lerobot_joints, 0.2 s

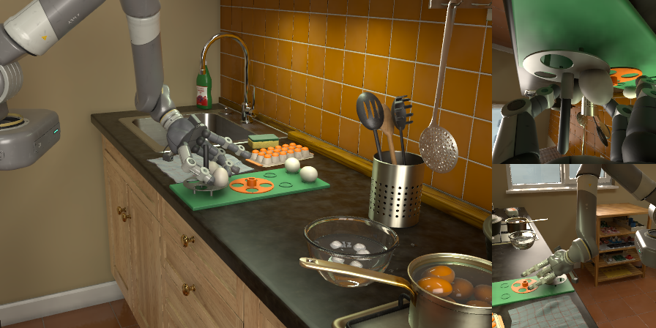R joints 0 45 38 129 99 -85 -89, 564 101 62, 63 -47 -62, 59 81 -1, 50, tips 0 -38 176, 30 113 167, 0 36 178, -30 113 166. Torso joints 844. Base. Camera 584 -1237 514, 4 95 -30, 100 -4 1
{"j1.pos": -0.4, "j2.pos": 45.2, "j3.pos": 37.8, "j4.pos": 128.5, "j5.pos": 98.6, "j6.pos": -85.2, "j7.pos": -89.4, "grip.pos": 33, "thumb_x.pos": 0.0, "thumb_y.pos": -37.6, "thumb_z.pos": 175.8, "index_x.pos": 30.3, "index_y.pos": 112.7, "index_z.pos": 166.5, "middle_x.pos": 0.0, "middle_y.pos": 35.5, "middle_z.pos": 178.1, "ring_x.pos": -30.3, "ring_y.pos": 113.2, "ring_z.pos": 166.0, "t1.pos": 844.0, "forward.pos": 0.0, "left.pos": 0.0, "turn_left.pos": 0.0}

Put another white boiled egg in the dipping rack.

{"j1.pos": 1.3, "j2.pos": 42.6, "j3.pos": 40.1, "j4.pos": 129.3, "j5.pos": 100.4, "j6.pos": -85.0, "j7.pos": -91.5, "grip.pos": 34, "thumb_x.pos": 0.0, "thumb_y.pos": -39.3, "thumb_z.pos": 175.8, "index_x.pos": 30.3, "index_y.pos": 123.7, "index_z.pos": 157.5, "middle_x.pos": 0.0, "middle_y.pos": 36.9, "middle_z.pos": 178.1, "ring_x.pos": -30.3, "ring_y.pos": 123.2, "ring_z.pos": 158.0, "t1.pos": 843.7, "forward.pos": 0.2, "left.pos": 0.0, "turn_left.pos": 0.0}
